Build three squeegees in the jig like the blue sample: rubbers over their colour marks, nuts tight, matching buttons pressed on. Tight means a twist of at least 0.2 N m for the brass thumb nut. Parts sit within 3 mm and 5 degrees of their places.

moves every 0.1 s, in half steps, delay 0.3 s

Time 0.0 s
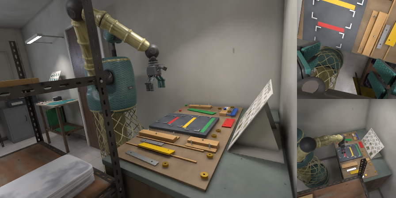C511 R510531489499600500437500422112e412404483

hold
B500500504
B500500515
B499500529
R504500504 B498500542
B498500554
R502500504 B498500563
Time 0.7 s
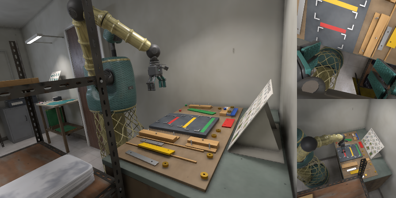C511 R516531493500600501441500419112e417404482

R502500502 B498500569
R502500502 B498500572
B497500571
B497500567
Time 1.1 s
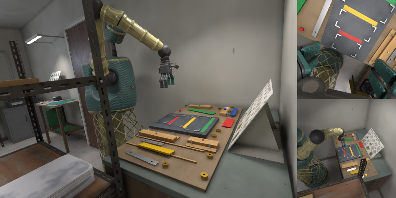C511 R537531514499600500457500410112e442404485

B498500561
B499500552
R500500498 B499500540
B499500527
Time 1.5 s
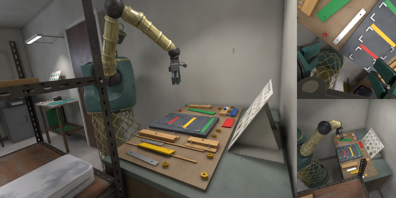C511 R555531541499600500476500403112e468404494

R496498498 B499500513
R496498496
hold
hold
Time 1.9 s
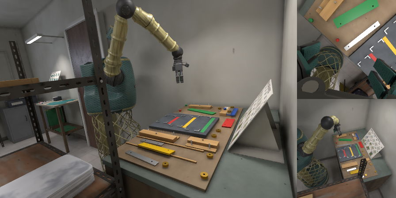C511 R561531554499600500485500401112e479404499

hold
hold
hold
hold
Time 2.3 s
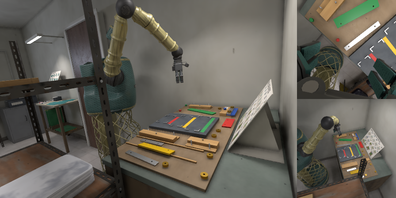C511 R560531553499600500485500401112e478404498

hold
R515512509500504500460
R531526516500510500460
R550544524500518500460
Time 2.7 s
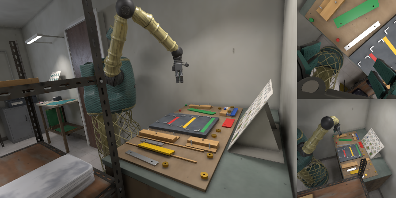C511 R560531553499600500485500401112e478404498

R565556533500522500460
R577566538500526500474e591532561
R584572542500528498500e595540563
R586574541500528498500e594544567
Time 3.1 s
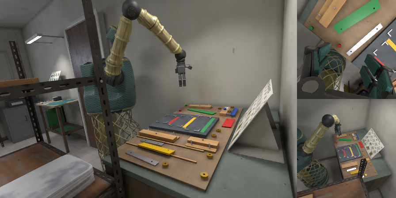C511 R570540558499600500473500404068e491406508

R586572541500528498500e588550567
R584574542500528498500e583556566
R579576538500528496500e577560562
R561580529500522496500
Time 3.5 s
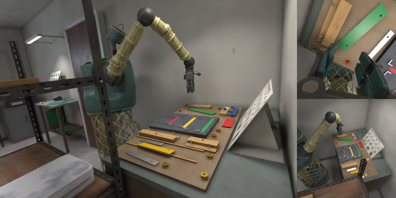C511 R589556566498600500453499412055e512417521

R540578519502514498500
R519562509
R506544502500502498500
R500522500
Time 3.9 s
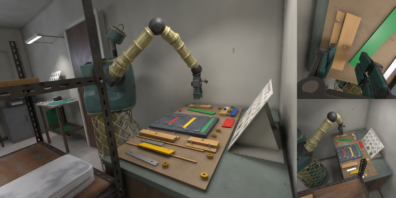C511 R603573573499600500439499421055e527430532

hold
hold
hold
R500512500500498500500
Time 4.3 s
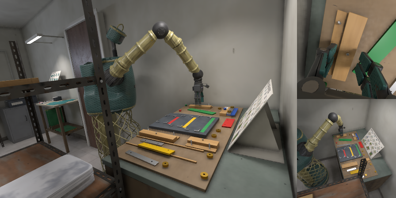C511 R603579573500600500439500421055e530433534

R500524500
R500532500500498498500
R500534500e514520501
R500528500500500500500
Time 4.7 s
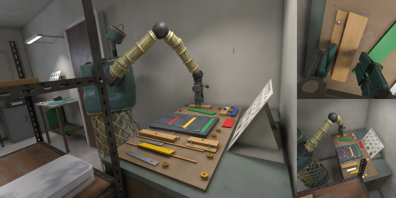C511 R603582573500600500439500421055e532435535

R500520498
hold
hold
hold
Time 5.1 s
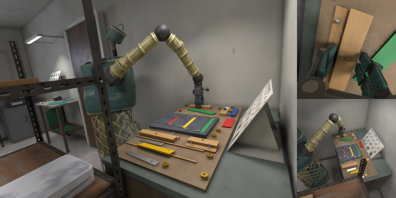C511 R604588573500600500440500420055e534438535

R500500500
R500500500500500500460
R500500502500500500460
R500500502500500500460
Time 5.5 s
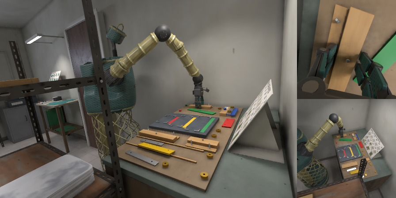C511 R603588573500600500440500420055e534439535

R500500500500500500490
R500500500500500500490
R500500500500500500490
R500496500
R500478500
R498454500
R496422498500502500500
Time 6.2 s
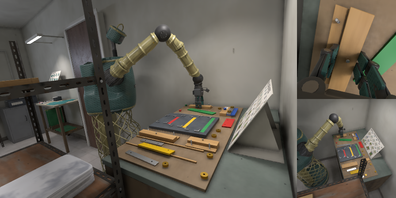C511 R603588573500600500440500420045e534439535

R491402491500506500500e454442478
R471410462500522500500e443436468
R448434432500538500500e435434467
R435464411500550500500
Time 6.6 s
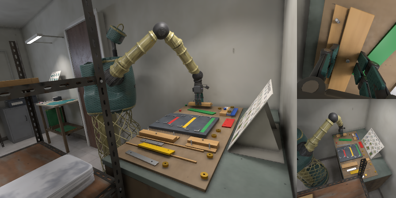C511 R603576572500600500439500421045e527429533

R426488402500556502500
R426498400500556502500
R426500400500556502500e452464474
R424500398500558500500e452468472
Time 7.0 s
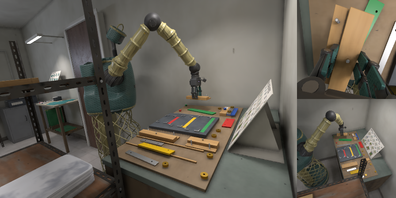C511 R591564557501600500418501443045e513416526

R424500398500558500500e452468478
R426498400498556502500e454472482
R428498399498556502500
R426498400500556500500
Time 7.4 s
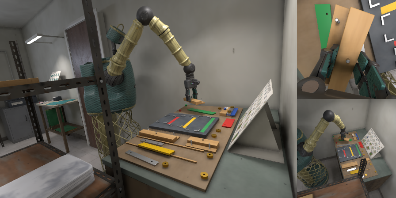C511 R574564535501600501401501484045e502408521

R426500398500556500500
R426502400498556502500e466486477
R430512405498554502500
R448542432498540500500
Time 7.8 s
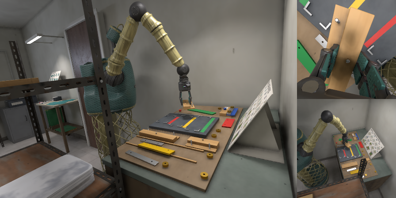C511 R557564513501600501404501527045e492403515

R471568460498522500500
R491566483498510502500
R500548496
R498522502
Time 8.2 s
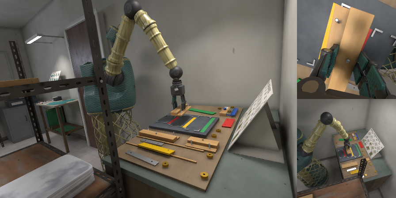C511 R544571495501600500419500558045e493406509

hold
hold
hold
hold
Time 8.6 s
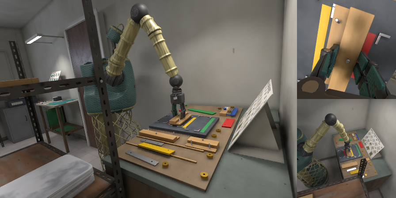C511 R543580494500600500420500560045e498411509

hold
hold
hold
hold
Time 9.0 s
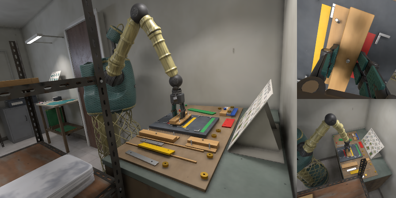C511 R543579494500600500420500560045e498411509

R504494504497500488500
R506494504494500478500
R500500504497500484500
R498506502
R500508496
